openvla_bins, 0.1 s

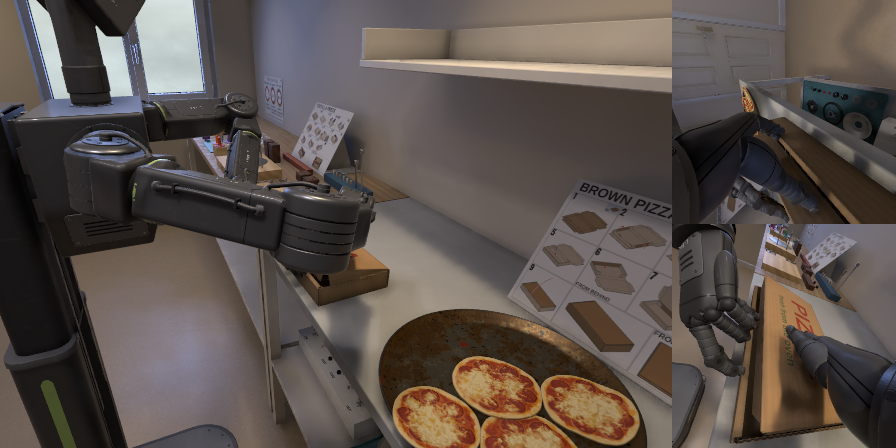R -19 96 920, -25 91 32, 4 -32 95, 25, tips 47 87 62, 23 120 81, 2 130 84, -15 122 82, -34 104 70. L -91 84 956, 66 51 54, -24 -54 81, 81, tips 17 9 104, 20 -89 104, 7 -87 106, -8 -34 55, -18 -32 50. Base. Camera 1380, 0 -92 -40

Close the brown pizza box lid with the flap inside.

128 129 129 128 128 128 74 128 128 128 128 128 128 128 127 129 128 127 129 128 128 128 128 128 129 127 127 127 255 127 129 128 128 128 128 128 127 128 128 128 128 128 128 128 128 128 128
